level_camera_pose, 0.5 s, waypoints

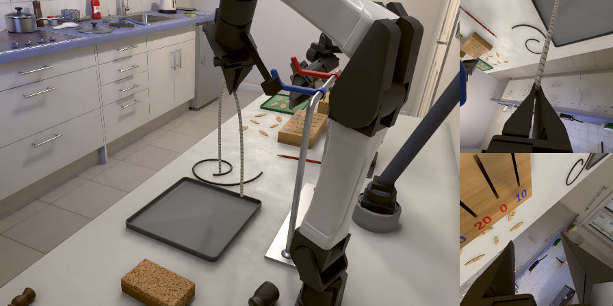R 223 387 1187, -80 55 -24, -18 -60 -78, 75. L 15 209 706, -10 80 60, -93 15 -35, 4. Camera 506, 2 44 90, 100 -5 0
R556597547420555476482440422075 L504552426490580560407515465004

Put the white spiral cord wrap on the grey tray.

L492575432504591540411521460000
